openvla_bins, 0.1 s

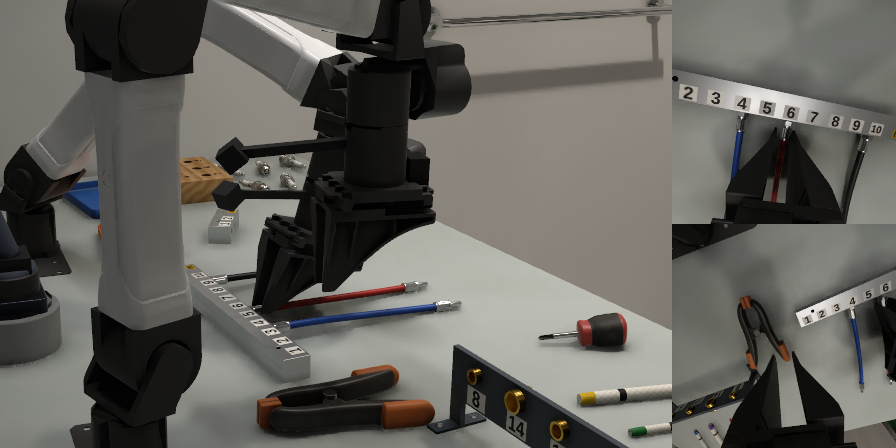R -10 48 1045, -4 96 29, -30 -29 91, 21. L -80 84 1236, -27 95 18, -50 -29 82, 19. Camera 1278, 2 -95 -30

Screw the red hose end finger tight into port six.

128 128 128 128 128 128 71 128 128 128 131 128 129 17
